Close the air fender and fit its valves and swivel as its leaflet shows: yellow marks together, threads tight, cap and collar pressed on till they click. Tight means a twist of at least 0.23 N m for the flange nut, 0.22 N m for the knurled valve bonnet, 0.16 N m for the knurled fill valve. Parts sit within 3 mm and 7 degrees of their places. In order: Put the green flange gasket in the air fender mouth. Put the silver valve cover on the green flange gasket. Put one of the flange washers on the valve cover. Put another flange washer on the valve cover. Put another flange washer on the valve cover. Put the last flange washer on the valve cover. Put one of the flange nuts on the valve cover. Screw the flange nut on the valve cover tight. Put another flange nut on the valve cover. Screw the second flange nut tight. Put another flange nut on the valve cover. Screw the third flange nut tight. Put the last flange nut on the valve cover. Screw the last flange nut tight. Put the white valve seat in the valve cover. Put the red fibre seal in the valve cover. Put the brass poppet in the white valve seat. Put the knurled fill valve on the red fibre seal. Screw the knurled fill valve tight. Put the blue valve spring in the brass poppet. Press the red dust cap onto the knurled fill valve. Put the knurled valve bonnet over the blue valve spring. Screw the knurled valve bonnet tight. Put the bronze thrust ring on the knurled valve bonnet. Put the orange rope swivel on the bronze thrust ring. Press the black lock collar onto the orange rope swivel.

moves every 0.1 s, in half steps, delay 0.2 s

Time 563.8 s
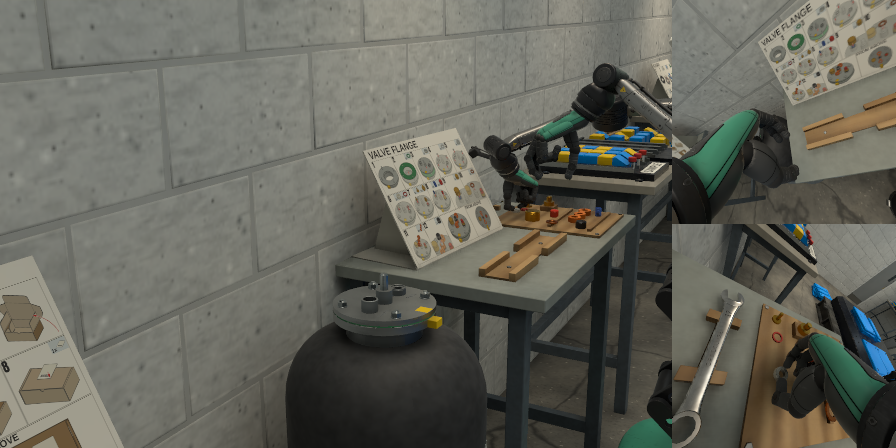C515 R620635793499600501579500561008t518530607i518562608m506544567r491540560l479539555e680566791 L610583660502600500595499469044t515483625i524424625m506423625r490460566l478461560e679578596

R565426491500528500500e532426553
R572438488498530498500m500501498r500501499l500501499e536426546
R563454490498526498500e532442535
R546468493498520498500e524456521
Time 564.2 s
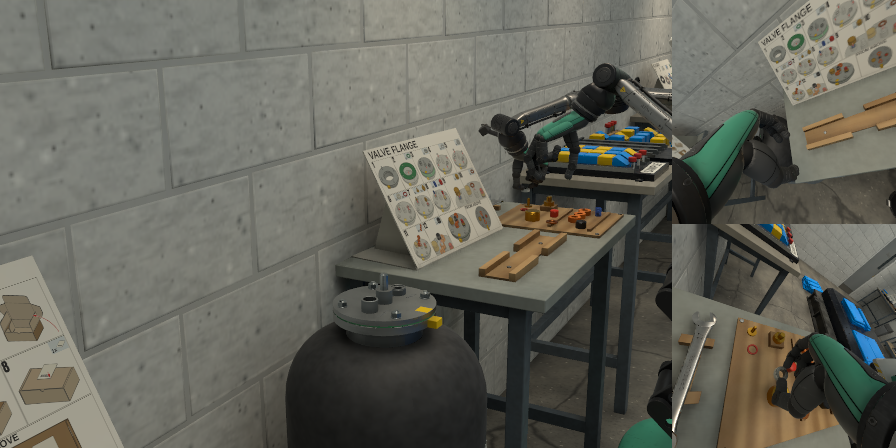C515 R628620792498600501586501551008t518530607i518562608m506544565r490541557l479540553e685554800 L610583660502600501595499469044t515483625i524424625m506423625r490460566l478461560e679578596

R525482497498512498500r500501499l500501499e513474509
hold
hold
hold
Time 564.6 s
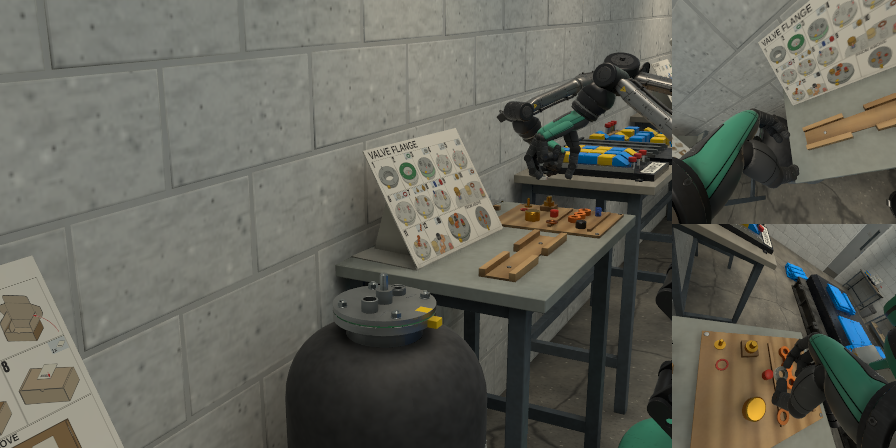C515 R638612790499600501593501538008t518530607i518562608m506545563r490542557l478541552e690544805 L610583660501600501595499469044t515483625i524424625m506423625r490460566l478461560e679578596

hold
B500502500
B501506501
B501511501
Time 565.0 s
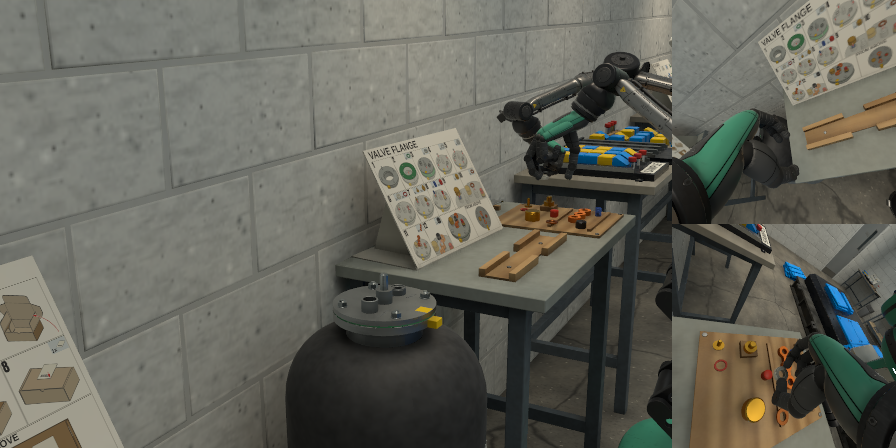C515 R638613790500600500593500537008t518530607i518562608m506545563r490542556l478542551e690544805 L610583660502600500595499469044t515483625i524424625m506423625r490460566l478461560e679578596

B502515502
B502520502
B503525503
B503529503
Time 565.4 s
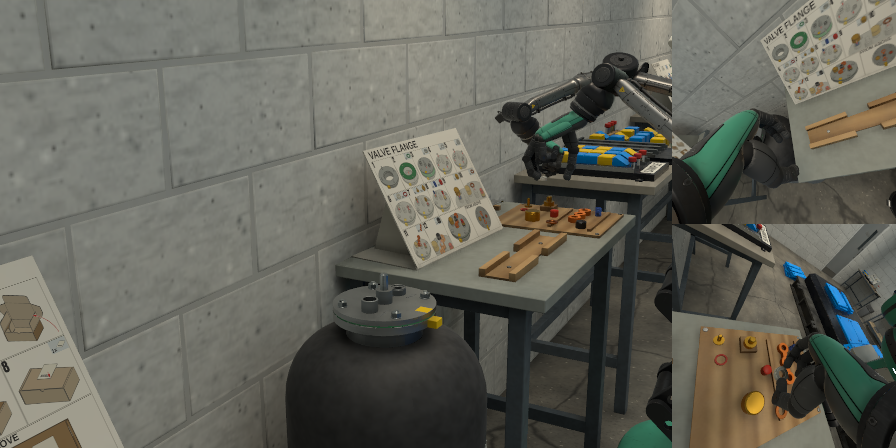C515 R636613787500600500593500538008t518530607i518562608m506545563r490542556l478542551e688544802 L608583657501600500595499470044t515483625i524424625m506423625r490460566l478461560e677578593

B504532503
B504537503
B505541504
B505545505
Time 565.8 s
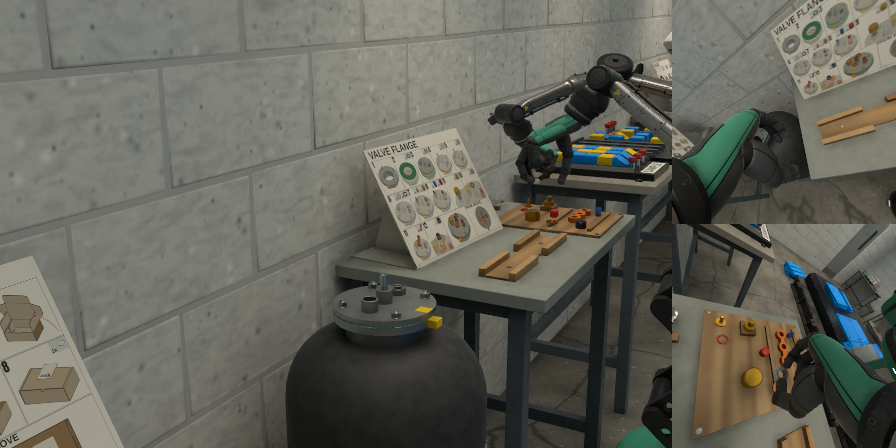C515 R629613776500600500592500538008t518530607i518562608m506545563r490542556l478542551e680544792 L602583646501600500596499471044t515483625i524424625m506423625r490460566l478461560e672578583

B506548506
B506551506
B506554506
B506557506
